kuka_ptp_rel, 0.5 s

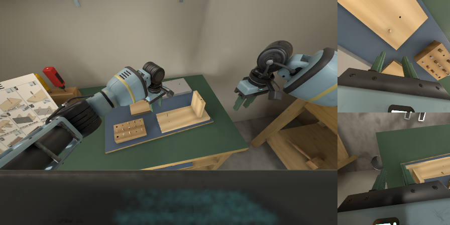R joints 85 54 -71 103 -96 99 -151, 450 -301 202, 0 1 -100, -32 95 1, 40. L joints 76 7 -67 59 58 -95 -88, 555 68 85, 2 3 -100, -72 69 1, 46. Torso joints 513. Base. Head 0 50. Camera 95 0 584, 64 0 -77, 0 -100 0

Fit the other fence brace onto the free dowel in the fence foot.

L: PTP_REL {A1 -1.55, A2 6.04, A3 8.00, A4 -4.73, A5 -3.73, A6 0.46, A7 30.79}
L: GRIP(110.0)
